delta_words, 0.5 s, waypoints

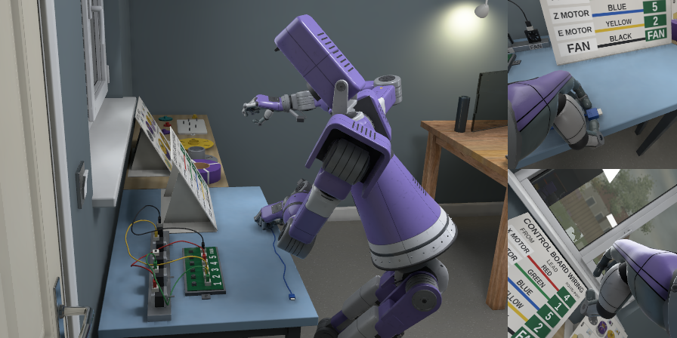R -6 509 2054, -68 70 23, -73 -62 -28, 14, tips 17 27 106, 17 67 108, 7 43 74, -10 40 66. L 79 846 1868, -5 86 50, 99 0 11, 13, tips 18 -27 106, 17 -67 108, 6 -43 74, -10 -41 66. Base. Camera 843, 1 32 95, 100 -3 0

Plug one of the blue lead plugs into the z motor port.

R right 0 open 1t499500500i500501500m500500500r500500500 L down 2 close 7t500496500i501507500m500500500r500500500 B500500500
